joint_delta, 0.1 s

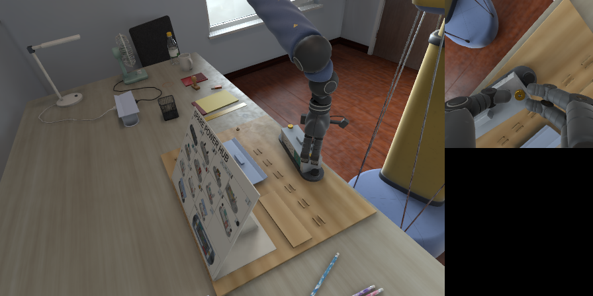R joints 66 41 -98 109 -71 -27 130, 616 -173 83, 6 2 -100, 90 43 6, 25, tips 0 -25 158, 15 23 160, -15 22 160. Torso joints 901. Camera 1191 188 707, -41 -64 -65, -77 62 -13

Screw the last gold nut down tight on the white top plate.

R510504483501521512254499t500501500i500500500m500500500 T501
